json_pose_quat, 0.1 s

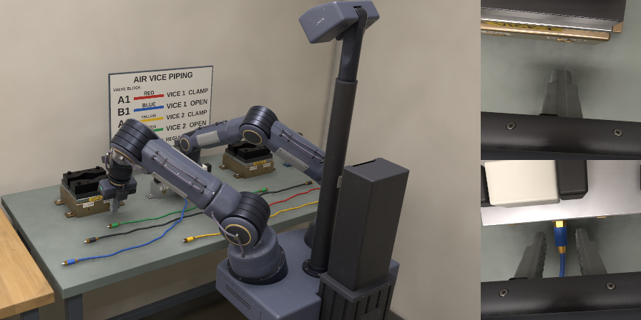R 616 64 38, 36 0 -93, 0 -100 0, 32. L 597 322 33, 34 0 -94, 0 -100 0, 0. Base. Camera -858 959 861, 73 -57 -38, -59 -80 7
{"right": {"position": [0.616, 0.064, 0.038], "rotation": [0.001, 0.983, -0.001, 0.181], "gripper": 0.032}, "left": {"position": [0.597, 0.322, 0.033], "rotation": [0.001, 0.985, -0.001, 0.171], "gripper": 0.000}, "base": [0.000, 0.000, 0.000]}

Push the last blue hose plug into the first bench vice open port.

{"right": {"position": [0.609, 0.064, 0.052]}, "left": {"gripper": 0.032}}
